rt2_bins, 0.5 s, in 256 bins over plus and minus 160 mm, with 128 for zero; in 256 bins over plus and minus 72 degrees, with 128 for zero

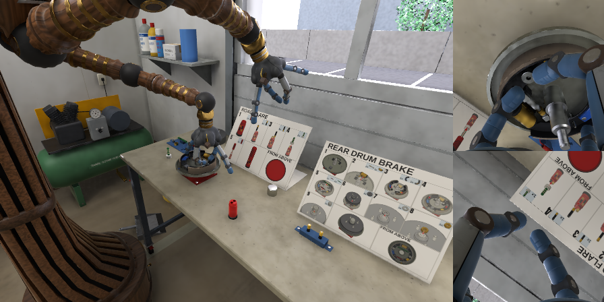R 739 -623 401, 47 -27 -84, 27 95 -16, 14, tips 0 -17 179, 146 0 157, 0 17 179, -146 0 158. L 545 -386 99, 0 2 -100, -99 -14 0, 21, tips 0 20 164, 135 0 166, 0 -20 163, -133 0 168. Base. Camera -39 -1125 653, 61 64 -47, 72 -69 0

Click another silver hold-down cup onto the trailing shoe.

0 128 128 128 128 128 128 236 128 128 128 128 128 128 128 128 128 128 128 128 169 175 174 127 127 128 226 128 128 127 131 128 125 128 128 128 123 128 124 128 128 128
